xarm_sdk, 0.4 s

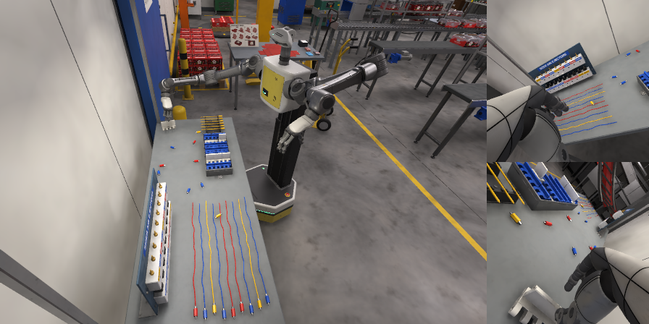R 719 -414 89, 23 -2 -97, 12 99 1, 17, tips 15 27 135, 17 74 135, 6 47 80, -11 43 71. L 405 538 404, 0 0 -100, -100 0 0, 104, tips 9 10 133, 25 -112 135, 6 -113 135, -11 -113 131. Base. Camera 1055 1142 1066, -41 -61 -68, -86 51 5
right.set_servo_cartesian([719.4, -413.7, 89.4, 179.5, 13.6, 173.0])
right.set_gripper_position(138)
right.move_thumb(14.7, 27.5, 134.6)
right.move_index(16.7, 74.1, 135.2)
right.move_middle(6.5, 46.9, 79.8)
right.move_ring(-10.6, 43.5, 71.3)
left.set_servo_cartesian([405.0, 538.4, 403.5, -179.9, -0.1, -90.0])
left.set_gripper_position(850)
left.move_thumb(8.8, 10.0, 133.1)
left.move_index(24.9, -112.4, 134.8)
left.move_middle(6.5, -112.6, 135.3)
left.move_ring(-11.3, -113.2, 131.3)
base.move(0.0, 0.0, 0.0)

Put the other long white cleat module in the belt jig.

right.set_servo_cartesian([723.8, -420.4, 74.2, 179.9, 13.9, 173.4])
right.set_gripper_position(139)
right.move_thumb(15.2, 27.5, 134.6)
right.move_index(16.5, 73.8, 135.1)
right.move_middle(6.3, 47.4, 79.9)
right.move_ring(-10.7, 43.9, 71.5)
left.set_servo_cartesian([404.7, 538.6, 403.5, -179.9, -0.1, -90.0])
base.move(0.0, -0.1, 0.0)
